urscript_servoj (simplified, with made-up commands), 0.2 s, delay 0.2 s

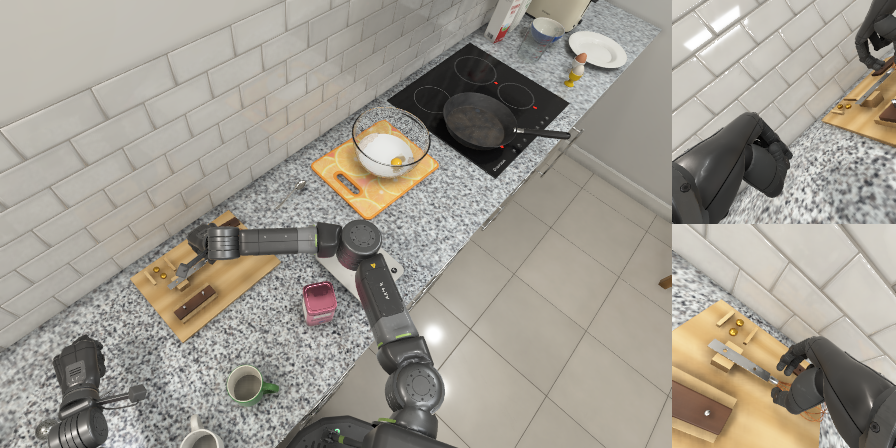R joints 93 58 -86 83 59 -72 56, 599 -417 66, 0 0 -100, 89 -45 0, 26, tips 15 26 124, 23 67 125, 6 67 125, -10 41 66, -21 39 60. L joints 84 5 -76 51 80 -28 -5, 700 -115 100, 34 -37 -87, -59 63 -50, 0, tips 21 -44 80, 17 -47 124, 6 -44 75, -10 -40 66, -22 -38 60. Torso joints 275. Base. Camera 211 -42 1046, 8 -52 -85, -95 -30 10
right: servoj([1.6162, 1.0160, -1.4946, 1.4570, 1.0322, -1.2529, 0.9774])
right: rq_move(187)
right: set_thumb([0.015, 0.026, 0.124])
right: set_index([0.023, 0.067, 0.125])
right: set_middle([0.006, 0.067, 0.125])
right: set_ring([-0.010, 0.041, 0.066])
right: set_little([-0.021, 0.039, 0.060])
left: servoj([1.4725, 0.0875, -1.3240, 0.8929, 1.3898, -0.4818, -0.0885])
left: rq_move(255)
left: set_thumb([0.021, -0.044, 0.080])
left: set_index([0.017, -0.047, 0.124])
left: set_middle([0.006, -0.044, 0.075])
left: set_ring([-0.010, -0.040, 0.066])
left: set_little([-0.022, -0.038, 0.060])
set_torso([0.275])
set_base([0.000, 0.000, 0.0000])

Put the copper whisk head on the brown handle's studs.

right: servoj([1.5826, 1.0153, -1.4990, 1.4578, 1.0118, -1.2217, 0.9970])
right: rq_move(185)
left: set_index([0.017, -0.048, 0.124])
left: set_ring([-0.010, -0.040, 0.067])
set_base([0.000, 0.000, -0.0001])
